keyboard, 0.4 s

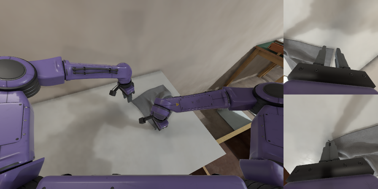R 86 587 231, 0 100 0, -45 0 89, 4. L -88 529 390, 0 100 -1, -66 0 75, 32. Base. Head 0 52. Camera 1425, 0 78 62, 100 0 0

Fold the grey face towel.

R> x3 L> d26 f33 w21
